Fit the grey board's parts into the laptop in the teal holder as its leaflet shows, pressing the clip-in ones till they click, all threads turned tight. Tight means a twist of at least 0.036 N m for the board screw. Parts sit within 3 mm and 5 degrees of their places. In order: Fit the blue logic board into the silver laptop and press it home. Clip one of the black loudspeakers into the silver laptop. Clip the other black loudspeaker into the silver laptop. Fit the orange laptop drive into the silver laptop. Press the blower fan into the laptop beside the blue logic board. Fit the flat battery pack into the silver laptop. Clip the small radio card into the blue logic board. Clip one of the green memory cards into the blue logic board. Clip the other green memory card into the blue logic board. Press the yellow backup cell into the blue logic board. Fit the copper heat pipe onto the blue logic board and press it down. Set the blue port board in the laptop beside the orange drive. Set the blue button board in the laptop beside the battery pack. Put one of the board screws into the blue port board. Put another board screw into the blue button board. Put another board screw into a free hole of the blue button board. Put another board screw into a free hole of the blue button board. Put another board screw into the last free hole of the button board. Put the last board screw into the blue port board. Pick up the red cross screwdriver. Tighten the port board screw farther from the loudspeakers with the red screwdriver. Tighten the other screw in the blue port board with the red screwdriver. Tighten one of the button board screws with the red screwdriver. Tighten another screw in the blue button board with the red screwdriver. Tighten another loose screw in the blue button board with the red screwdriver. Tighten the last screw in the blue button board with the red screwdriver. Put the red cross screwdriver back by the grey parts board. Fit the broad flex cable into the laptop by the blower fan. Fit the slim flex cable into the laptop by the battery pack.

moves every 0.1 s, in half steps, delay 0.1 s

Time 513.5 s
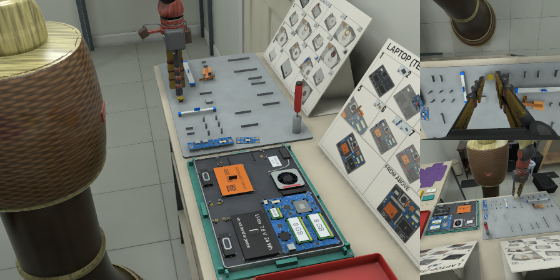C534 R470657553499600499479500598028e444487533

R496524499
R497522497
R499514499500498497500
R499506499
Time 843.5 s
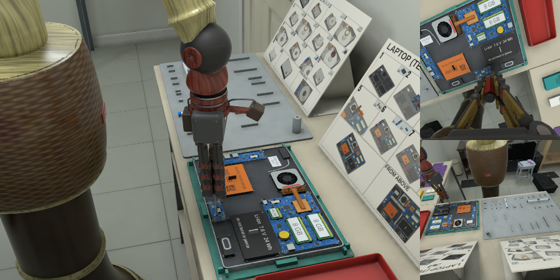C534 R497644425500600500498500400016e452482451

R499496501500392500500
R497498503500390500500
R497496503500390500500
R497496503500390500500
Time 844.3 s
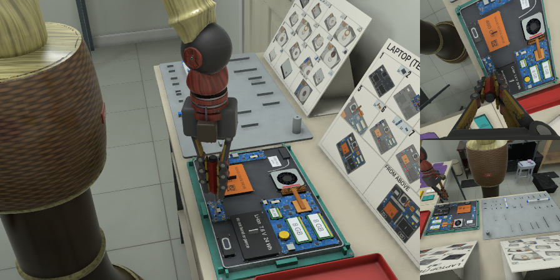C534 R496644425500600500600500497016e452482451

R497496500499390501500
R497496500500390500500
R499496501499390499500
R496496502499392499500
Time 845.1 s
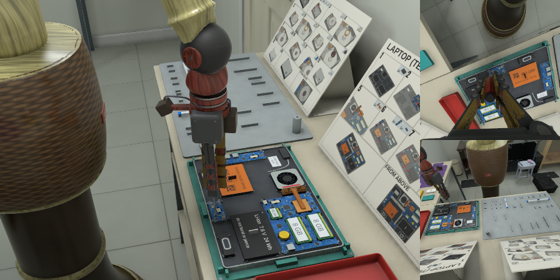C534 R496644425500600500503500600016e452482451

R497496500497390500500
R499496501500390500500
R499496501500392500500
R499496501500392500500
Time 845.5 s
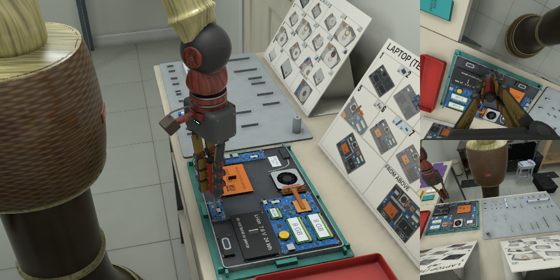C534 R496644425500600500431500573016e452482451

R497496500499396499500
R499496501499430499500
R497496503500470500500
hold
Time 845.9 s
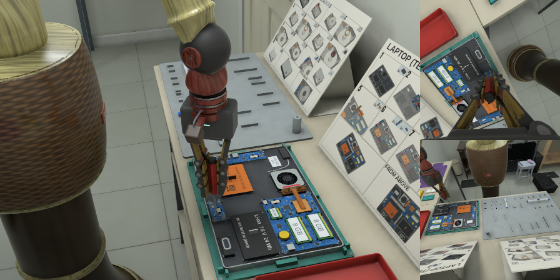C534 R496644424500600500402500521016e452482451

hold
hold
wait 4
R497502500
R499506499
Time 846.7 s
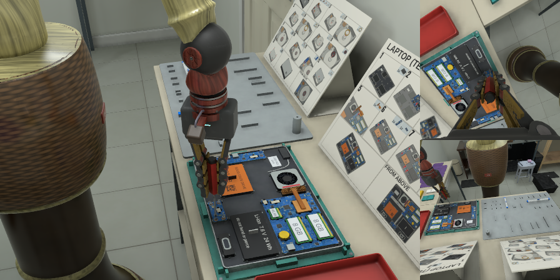C534 R496644425500600500402500521016e452482451

R497506500
hold
R497498500
R499498499
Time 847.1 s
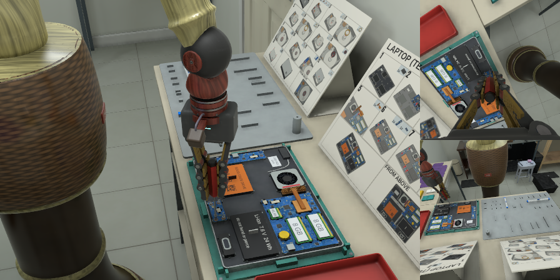C534 R496645424500600500402500521016e452483450

R500498500
R502498504
R497498506
R494498503499498499500
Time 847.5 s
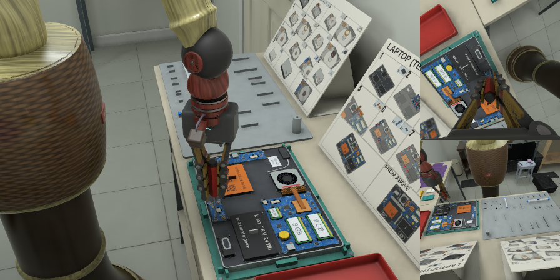C534 R496645424499600500402499521016e453483450

R496498502
R497498500500508500500
R499498501500544500500
R499498501500582500500
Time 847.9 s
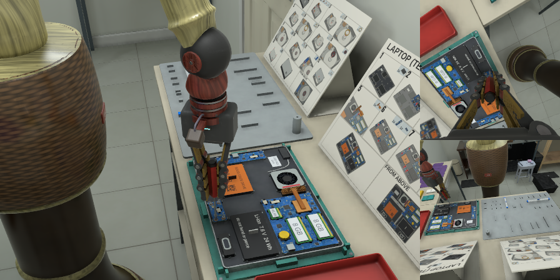C534 R496645424500600500403500525016e453483450

R499498501500604500500
R499498501500610500500
R499498501500610500500
R499498501500610500500
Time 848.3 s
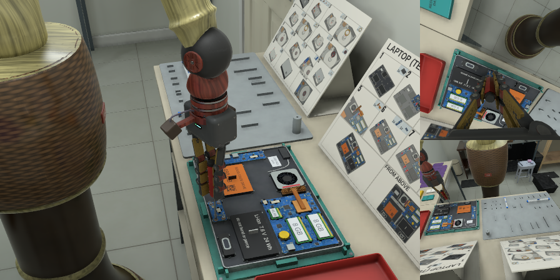C534 R496645425500600500445500584016e453483450

R499498501500610500500
R497498503499608499500
R497498503499608499500
R499498501501610499500
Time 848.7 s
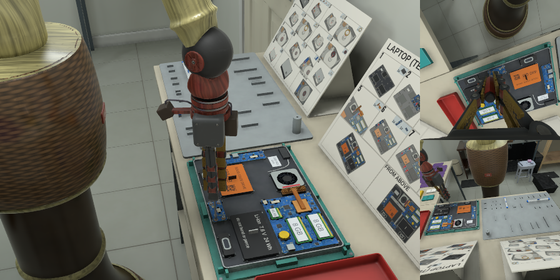C534 R496645425499600500520501598016e453483450

R499498501501610499500
R499498501500610500500
R499498501499610499500
R499498501500610500500
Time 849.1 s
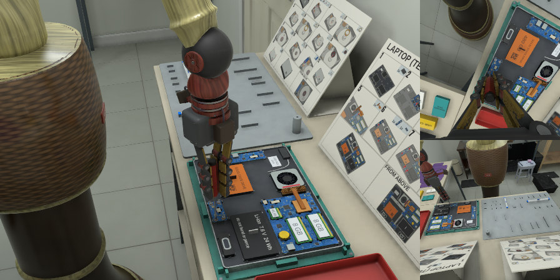C534 R496645425499600500583501555016e453484450

R499498501500610500500
R499498501500608500500
R499498501499608499500
R497498500499610499500
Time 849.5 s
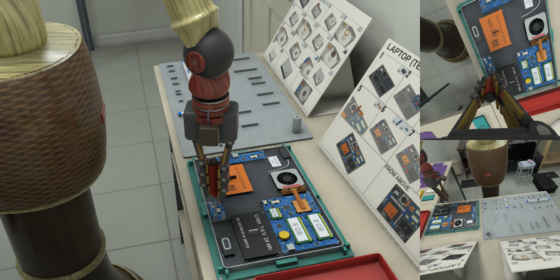C534 R497645425499600500598501480016e453484450

R497498500499610499500
R497498500499610499500
R499498501500608500500
R499498501500608500500
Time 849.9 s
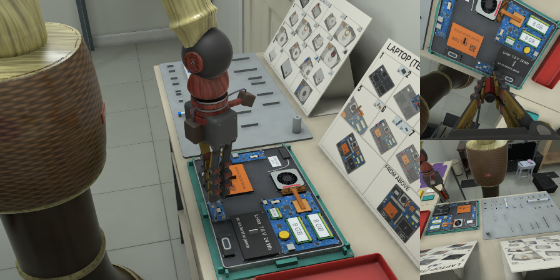C534 R497645424500600500555500417016e453484450

R499498501500610500500
R497496500499604499500
R499490501499566499500
R499484501499518499500
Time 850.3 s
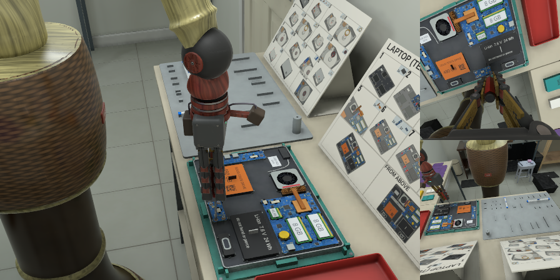C534 R496645424500600500484500401016e453484450

R499484501500460500500
R496492504500416500500
R497496503500394500500
R497496503500392500500
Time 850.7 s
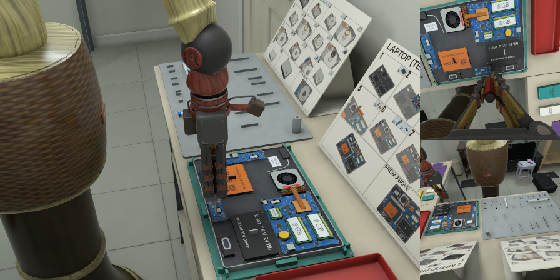C534 R497644424500600500519500402016e452482451

R499496501500392500500
R497496503499392499500
R497496503499390499500
R496496502500390500500
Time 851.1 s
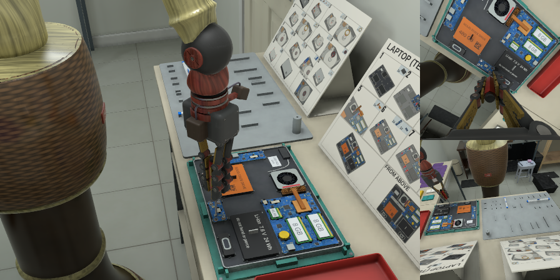C534 R497644425500600500583500444016e452482451

R496496502499390501500
R497496500500390500500
R497496503499390499500
R497496503500392500500
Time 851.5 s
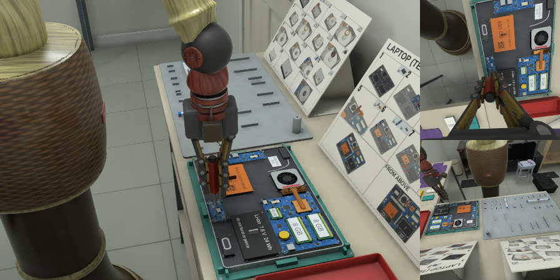C534 R496644425500600500598500519016e452482451

R497498503500392500500
R497496500500390500500
R497496500499390499500
R497496500499390499500
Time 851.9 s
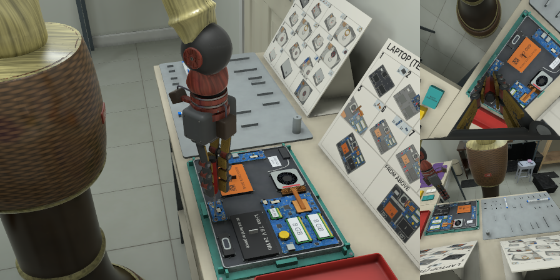C534 R496644425500600500556500583016e452482451

R497496503499390499500
R497496503500390500500
R497496500499392501500
R497498500497392500500
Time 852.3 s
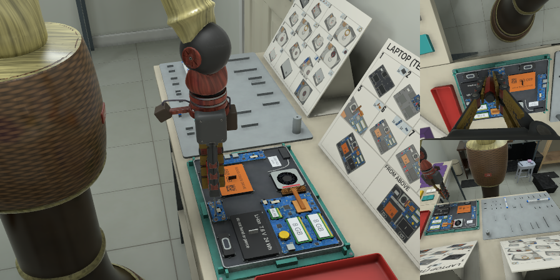C534 R496644425500600500481500598016e452482451

R499496501499390499500
R499496501500390500500
R497496500500390500500
R497498500500398500500
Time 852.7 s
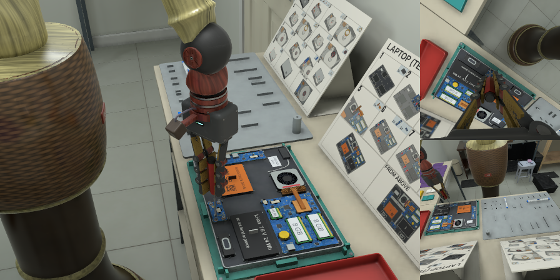C534 R496644424500600500417500556016e452482451

R499496501499434499500
hold
R497496503500496500500
hold
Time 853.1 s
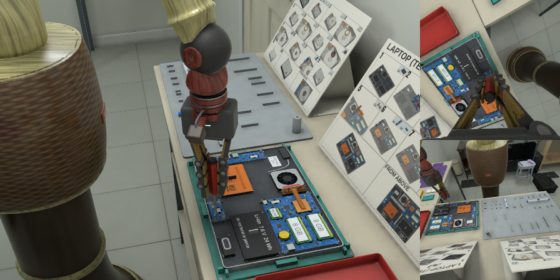C534 R496644424500600500402500520016e452482451

hold
hold
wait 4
R499500501
R499504501
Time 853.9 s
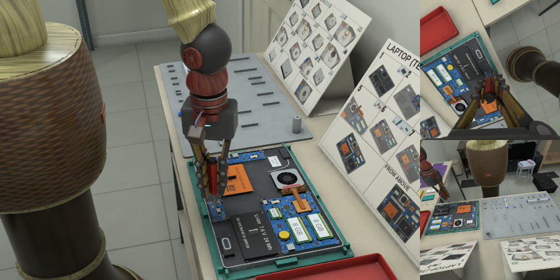C534 R496644424500600500402500520016e452482451

R497504503
R497502503
R497500500
hold
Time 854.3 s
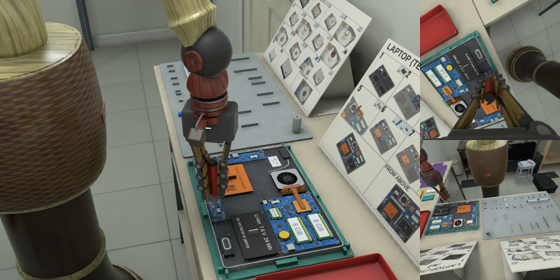C534 R496645424500600500402500520016e452483451

R499496501
R500496506
R497496506
R494498503
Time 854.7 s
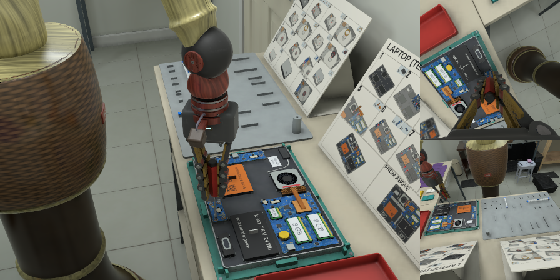C534 R496645425499600500402499520016e453483451

R496498502
R497500500500506500500
R499500501500542500500
R499498501500584500500
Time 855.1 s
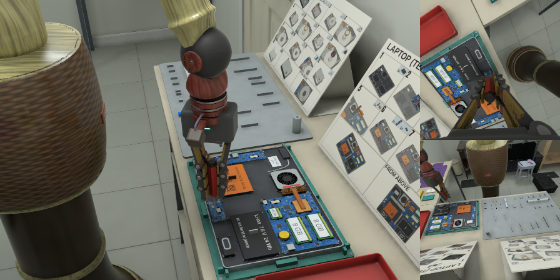C534 R496645424500600500403500524016e452483451

R499498501500606500500
R499498501501608499500
R497498503501608499500
R497498503500610500500
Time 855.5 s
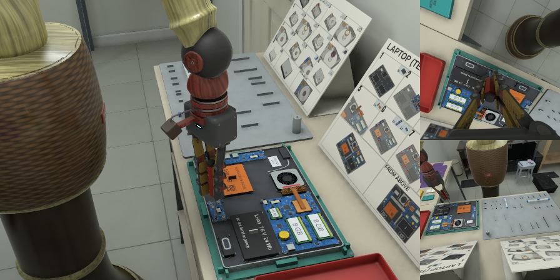C534 R496645425500600500444500583016e453484450

R497498503500610500500
R499498501500610500500
R499498501501610499500
R499498501501610499500
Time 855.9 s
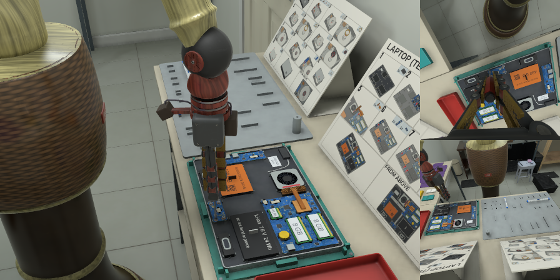C534 R496645425499600500520500598016e453484451

R499498501500608497500
R499498501500608500500
R500498503500610500500
R499498501500610500500
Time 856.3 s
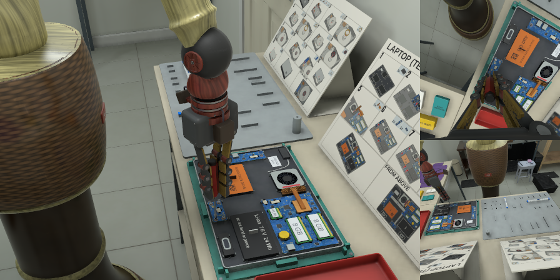C534 R496646425499600500583500556016e453484450

R499498501500610497500
R499498501500610497500
R499498501499610499500
R499498501500608500500
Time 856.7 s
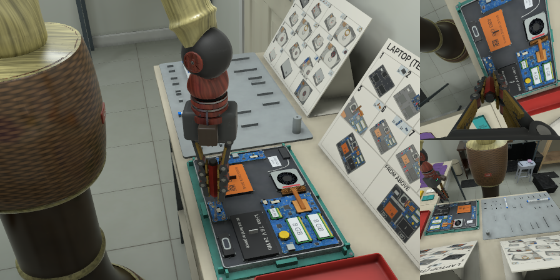C534 R496646425500600500598500480016e453484450

R499498501501608499500
R499498501501610499500
R499498501499610499500
R499498501500610500500
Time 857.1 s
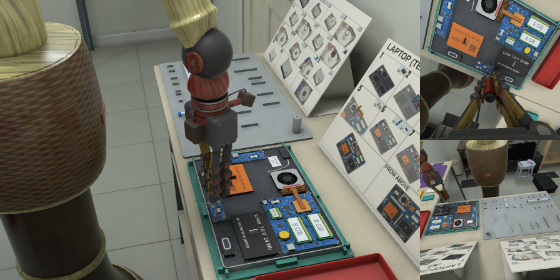C534 R497646425500600500555500417016e453484450

R499496501500610500500
R497496500501602499500
R499490501499566499500
R499482501499520499500
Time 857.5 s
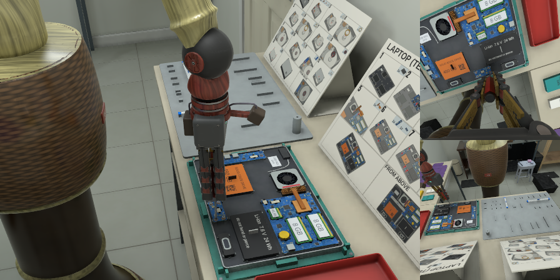C534 R496646424500600500485500401016e453484450

R499482501500460500500
R497492503500416500500
R497498503500394500500
R497498503500390500500
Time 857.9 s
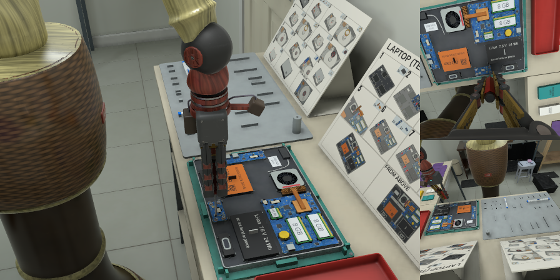C534 R497644425500600500519500402016e452482451

R497496503500392500500
R497496503500392500500
R497496503500390500500
R496496502500390500500
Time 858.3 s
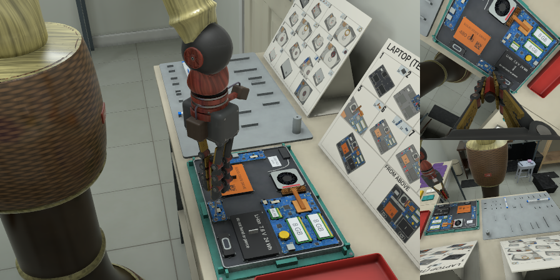C534 R497644425500600500583500444016e452482451

R497496500499390499500
R497496500499392499500
R497496503500392500500
R497496503500390500500
